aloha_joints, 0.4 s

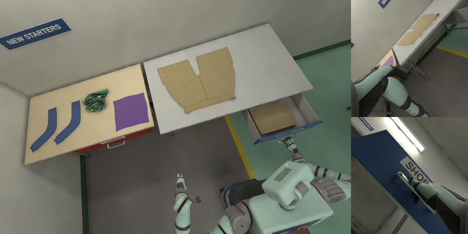R joints -6 62 -31 115 67 68 -60, 438 -349 635, 86 -1 -50, 50 -1 86, 0, tips 54 81 66, 19 62 84, 4 58 85. L joints -43 71 94 130 129 -95 46, 347 451 937, 0 0 -100, -100 0 0, 81, tips 13 10 103, 18 -89 104, 3 -90 105. Torso joints 80. Base. Camera 313 353 1986, 39 2 -92, -27 -95 -14
[-0.756, 1.236, 1.634, 2.275, 2.251, -1.653, 0.798, 1.00, 0.013, 0.010, 0.103, 0.018, -0.089, 0.104, 0.003, -0.090, 0.105, -0.108, 1.082, -0.533, 2.001, 1.171, 1.179, -1.053, 0.00, 0.054, 0.081, 0.066, 0.019, 0.062, 0.084, 0.004, 0.058, 0.085, 0.080, 0.000, 0.000, 0.000]

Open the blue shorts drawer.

[-0.756, 1.236, 1.636, 2.275, 2.252, -1.653, 0.799, 1.00, 0.013, 0.010, 0.103, 0.018, -0.089, 0.104, 0.003, -0.090, 0.105, -0.141, 1.081, -0.532, 2.008, 1.132, 1.202, -1.049, 0.00, 0.054, 0.080, 0.067, 0.019, 0.059, 0.084, 0.004, 0.057, 0.085, 0.079, 0.000, 0.000, 0.000]
